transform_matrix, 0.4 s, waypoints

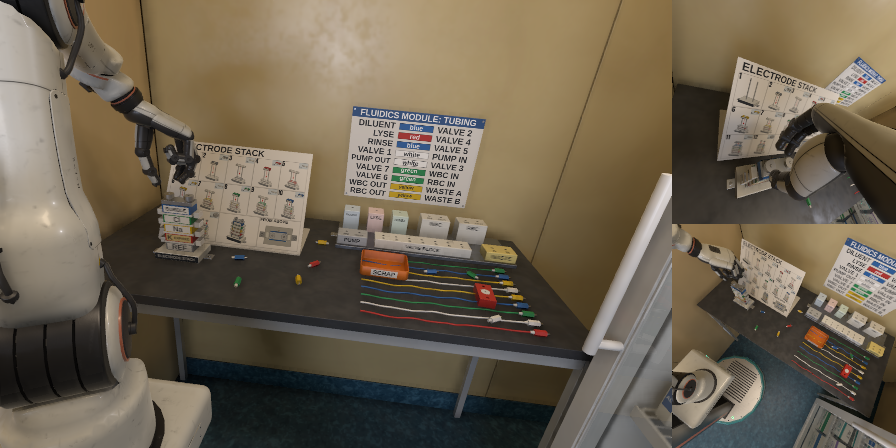R 610 168 218, 1 1 -100, 80 -60 0, 38, tips 21 37 176, 34 96 178, 9 96 178, -14 57 94, -30 56 84. Base. Camera -233 -301 500, 92 4 -39, 8 -99 9
matrix: 0.596 0.803 0.011 0.610 0.803 -0.596 0.012 0.168 0.016 0.002 -1.000 0.218; gripper: 0.038; thumb: 0.021 0.037 0.176; index: 0.034 0.096 0.178; middle: 0.009 0.096 0.178; ring: -0.014 0.057 0.094; little: -0.030 0.056 0.084
base: 0.000 0.000 0.000

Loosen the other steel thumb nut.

matrix: 0.746 0.666 0.002 0.611 0.666 -0.746 0.005 0.172 0.004 -0.002 -1.000 0.202; ring: -0.014 0.057 0.093
